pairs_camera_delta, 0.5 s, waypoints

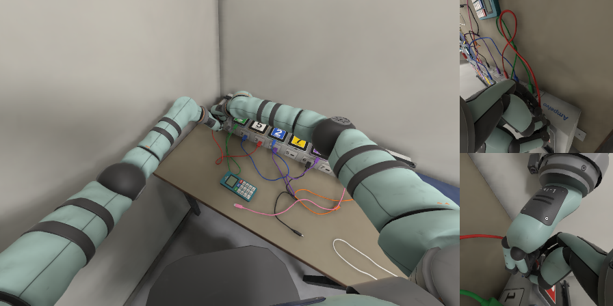R -52 -145 725, -2 30 95, -85 -51 15, 2, tips 16 29 91, 16 49 92, 6 37 53. L -57 -138 717, 14 -37 92, -76 -63 -14, 0, tips 15 -31 89, 16 -45 89, 6 -36 59. Base. Head -9 46. Camera 1331, 2 -58 -81

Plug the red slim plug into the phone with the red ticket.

R: position x=+4 y=-5 z=+3 rotation rx=+0.0 ry=+0.1 rz=+0.5 grip=-2 thumb thumb_x=+1 thumb_y=+13 thumb_z=-7 index index_x=+2 index_y=-13 index_z=-8 middle middle_x=+0 middle_y=+0 middle_z=+0 | L: position x=+7 y=-8 z=+6 rotation rx=-0.6 ry=-0.3 rz=-0.5 grip=+1 thumb thumb_x=+1 thumb_y=-12 thumb_z=-6 index index_x=+2 index_y=+10 index_z=-4 middle middle_x=+0 middle_y=+0 middle_z=-4 | base forward=+0 left=+0 turn_left=+0.0 | head pan=+0.0 tilt=-0.3
